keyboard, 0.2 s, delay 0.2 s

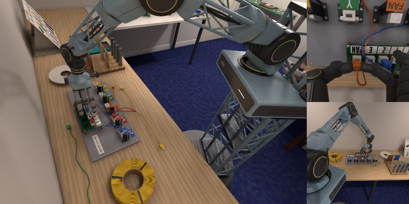R -297 682 629, -3 100 -7, 50 -5 -86, 12, tips 0 -22 157, 30 95 176, 0 14 161, -30 95 176. Base. Camera 762, 9 72 69, 99 -12 0

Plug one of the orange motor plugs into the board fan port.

> f2 x12 thumb 0 1 -1 index 0 -3 2 middle 0 -1 0 ring 0 -3 2
